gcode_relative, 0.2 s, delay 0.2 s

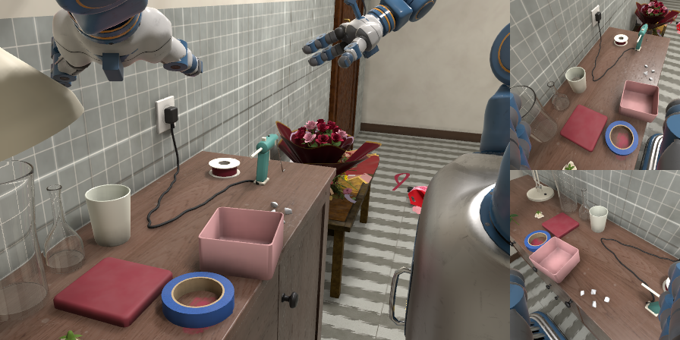R 389 -272 1139, 65 58 -50, 65 -76 -3, 115, tips 0 -72 116, 15 70 117, -15 70 117. L 503 257 1187, 43 -76 -49, -88 -48 -2, 115, tips 0 72 116, 15 -71 117, -15 -71 117. Camera 174 712 1263, 34 -88 -35, -93 -36 0

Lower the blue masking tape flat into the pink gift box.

T1 G91 G1 X0.0 Y0.0 Z0.0 A0.0 B0.0 C0.0 S98.7
T1 M100 (thumb) 0.0 1.0 0.0
T1 M100 (index) 0.0 -18.3 5.2
T1 M100 (middle) 0.0 -18.3 5.2
